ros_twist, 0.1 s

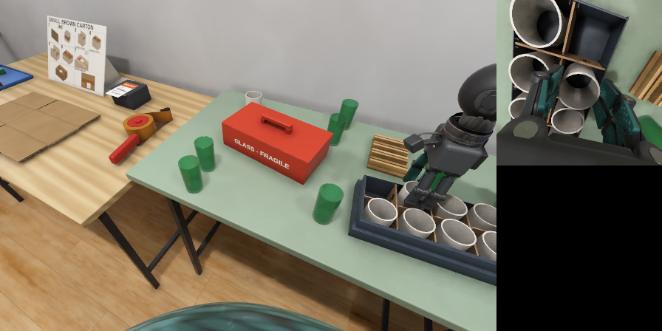R 552 -257 90, 0 0 -100, 99 -14 0, 58. Base. Camera 129 21 497, 69 19 -70, 26 -96 0

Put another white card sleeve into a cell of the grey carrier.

twist: {linear: {x: 0.000, y: -0.002, z: -0.024}, angular: {x: 0.00, y: 0.00, z: 0.00}}
gripper: {position: 0.057}
cmd_vel: {linear: {x: 0.000, y: 0.000}, angular: {z: 0.00}}
